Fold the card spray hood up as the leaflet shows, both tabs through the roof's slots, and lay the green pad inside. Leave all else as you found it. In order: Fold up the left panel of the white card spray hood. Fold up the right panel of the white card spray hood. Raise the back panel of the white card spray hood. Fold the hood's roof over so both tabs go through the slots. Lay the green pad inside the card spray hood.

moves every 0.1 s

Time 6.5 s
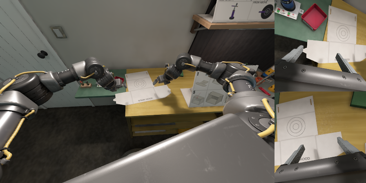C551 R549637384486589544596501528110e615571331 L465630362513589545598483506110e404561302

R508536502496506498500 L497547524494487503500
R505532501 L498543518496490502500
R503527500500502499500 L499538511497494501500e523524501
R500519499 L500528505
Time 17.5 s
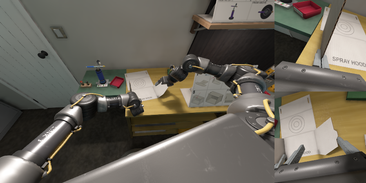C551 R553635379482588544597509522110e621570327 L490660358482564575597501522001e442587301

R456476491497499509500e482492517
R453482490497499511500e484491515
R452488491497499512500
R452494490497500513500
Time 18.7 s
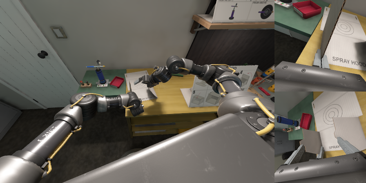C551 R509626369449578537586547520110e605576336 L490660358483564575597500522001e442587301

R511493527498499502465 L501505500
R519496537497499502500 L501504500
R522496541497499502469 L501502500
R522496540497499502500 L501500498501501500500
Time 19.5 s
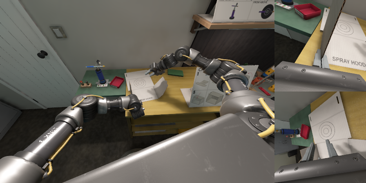C551 R524623394443577529582554518031e609572334 L491659354482559579597500522001e443589299

R518516521498499503488 L503499482506500502500
R514519519499498503500 L502499481506500501500
R512521518499498503490 L498499480506500501500
R510521518499498503500 L494499479506499502500
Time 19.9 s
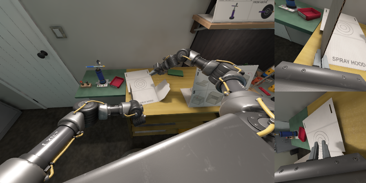C551 R530631403439575526579558519008e608574334 L492658347481552584598499522001e442597296

R507522518498498503492 L492499479505498502500
R506525518498499503500 L491499481504498501500
R505528517499499503500 L491500484502498501500e485520486
R506533516499499504500 L493500488
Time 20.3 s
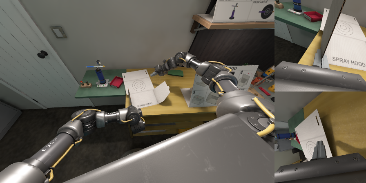C551 R533640410435573522576562519000e600577337 L489658340478547586597500525001e437606289

R506536514499499504500 L496500492
R505536512499500504500 L498500496
R504533510499501503500
R501526506
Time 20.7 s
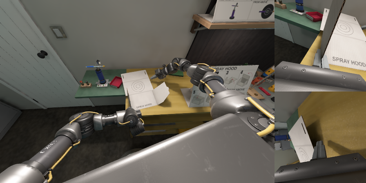C551 R535654414431569520572567519000e587581341 L488658338478547586597500525001e435609287

R499517502 L500500500500500500500
R499509500
hold
R500501500
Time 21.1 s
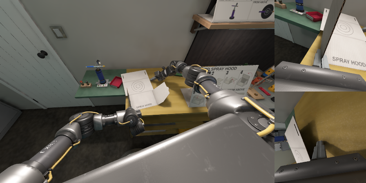C551 R535659415430569521572567519000e582583342 L488658338478547585597500525001e435609287

hold
hold
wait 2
R500499499
hold
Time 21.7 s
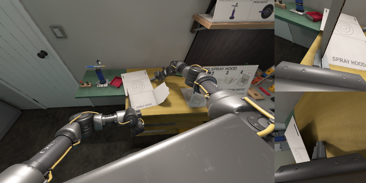C551 R535659415431569521572567518000e582583342 L488658338478547585597500525001e435609287

R499499499
hold
hold
hold
R494500498 L500500500499499504500
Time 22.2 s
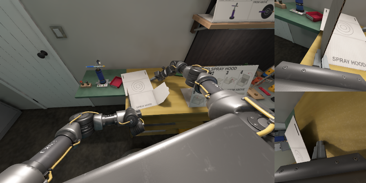C551 R534659415431569521572567518000e583583342 L488658338478547585597500525001e435609287

R488500496500499500500 L500500500498498508500
R481499494 L501500499497498511500
R478497494500500501511 L501500500496498512500
R481490497500500505500 L500501500494498511500
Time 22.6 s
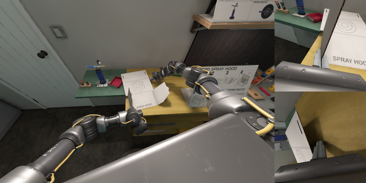C551 R528659413430569520572567519002e584585341 L488658338469547583595513528001e440613284

R489481501499501509530 L500502501492498509500
R496471502497500512500 L500503501490499504500e503506494
R500464499496499513528 L501504501487501501500
R506459494495497510500 L500506500488502499500
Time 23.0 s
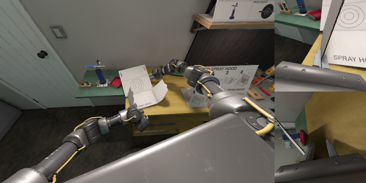C551 R525649413421559518561577516046e586583341 L488659338464555575593523528001e442616281

R509457488494494505528 L500508500490502499500
R514458481494492499500 L500507499493502499500
R516462476494491494527
R519468471497493490500 L500506499
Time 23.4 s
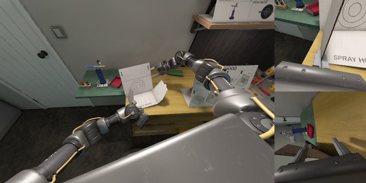C551 R530632407419559506559579516088e595574341 L488659339466562571594523525001e442617280

R520471467499495487516 L500506499499500500500
R521475462502498485500 L499506499499500497500
R520478461505500485505 L499506499500500494500
R518483461507502486500 L499506499502500490500
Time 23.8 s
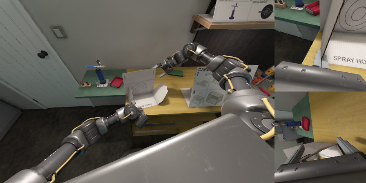C551 R538622392432573506573566519109e613568333 L488659339468562572595519525001e440617281

R515485461508503488500 L499506499502500487500
R513489460508503490500 L498506499502500486500
R512492460507503493500e531487474 L498506499501500488500
R512497461505502496500
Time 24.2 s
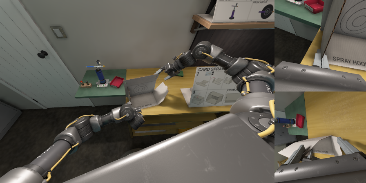C551 R544617377444581518583552522109e627563322 L488659339480563575597502524001e432613284

R512502464504501497500 L498506499499499497500
R514509471
R516514479 L498506500498497499500
R515516488
